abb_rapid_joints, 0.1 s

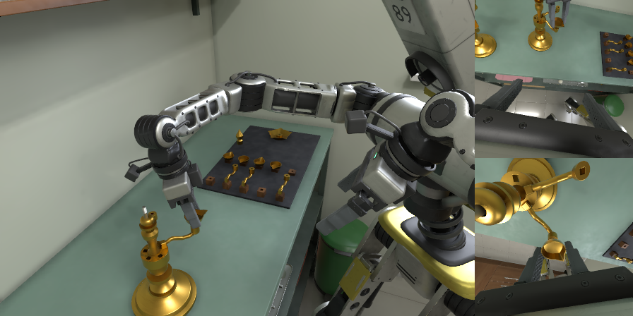R joints 99 25 -96 64 -71 100 50, 514 -157 205, -22 5 -97, -18 -98 -1, 40. L joints 115 46 -77 137 -80 73 -132, 313 47 326, 37 -44 -82, -76 -65 0, 110. Torso joints 417. Base. Camera 593 381 665, -27 -81 -52, -94 34 -3
T_ROB_R: MoveAbsJ [99.4,25.4,-95.5,64.4,-71.3,100.5,50.4], vmax, fine, tool0;
T_ROB_R: g_MoveTo 40.3;
T_ROB_L: MoveAbsJ [115.3,45.8,-76.5,137.2,-80.4,73.2,-131.7], vmax, fine, tool0;
T_ROB_L: g_MoveTo 110.0;
Set_torso [416.6];
Set_base [0.0,0.0,0.0];

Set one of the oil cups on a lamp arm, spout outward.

T_ROB_R: MoveAbsJ [99.0,25.6,-95.6,64.8,-71.5,100.0,50.5], vmax, fine, tool0;
T_ROB_R: g_MoveTo 30.4;
